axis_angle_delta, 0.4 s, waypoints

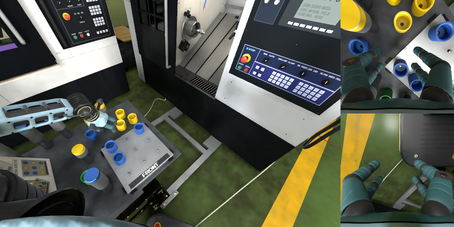R 87 -234 509, 0 0 -100, 0 100 0, 63, tips 19 -40 131, 19 40 131, -19 40 131, -19 -40 131. L 416 446 949, 27 7 -96, 25 -97 0, 60, tips 19 38 131, 19 -38 131, -19 -38 131, -19 38 131. Base. Head 17 49. Camera 126 25 1508, 63 19 -75, 30 -96 0

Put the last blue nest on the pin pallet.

right position: 0.0 0.0 0.0; rotation: -0.90 -0.43 0.04 0.1; gripper: 6.3; thumb: 0.0 0.1 0.0; index: 0.0 0.0 0.0; middle: 0.0 0.0 0.0; ring: 0.0 0.0 0.0
left position: -1.9 11.1 0.2; rotation: -0.19 0.70 0.69 8.5; gripper: 6.0; thumb: 0.0 0.1 0.0; index: 0.0 0.0 0.0; middle: 0.0 0.0 0.0; ring: 0.0 0.1 0.0
base: 0.0 0.0 0.0
